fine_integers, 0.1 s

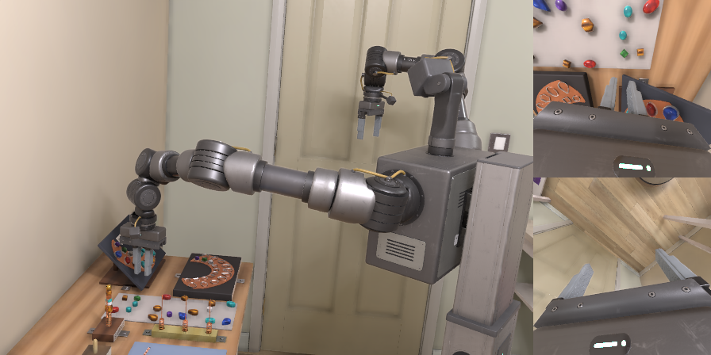R 479 -445 385, 0 0 -100, 0 100 0, 110. L 637 442 70, -1 0 -100, 92 40 -1, 19. Base. Camera -429 1326 670, 59 -77 -23, -78 -62 7
47881,-44490,38465,5,31411,-5,11000,63738,44211,6963,-17184,-26280,107,1878,0,0,0

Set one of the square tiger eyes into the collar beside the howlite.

47901,-44537,38426,5,31415,-1,11000,63991,48540,5245,-13482,-28355,-26,1878,25,0,-4
